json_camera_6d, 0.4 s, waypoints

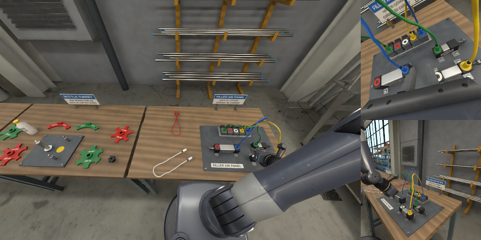R 437 178 703, 3 -14 99, 99 16 0, 26. Base. Head 4 50. Camera 767, 0 -64 -76
{"arm": {"position": [0.437, 0.178, 0.703], "rotation": [0.159, -0.977, -0.145, 0.987, 0.162, -0.005], "gripper": 0.026}, "base": [0.000, 0.000, 0.000], "head": [0.067, 0.871]}

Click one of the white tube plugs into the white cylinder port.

{"arm": {"position": [0.341, 0.188, 0.662], "rotation": [-0.146, -0.989, 0.026, 0.941, -0.131, 0.313], "gripper": 0.026}, "base": [0.000, 0.000, 0.000], "head": [0.068, 0.871]}
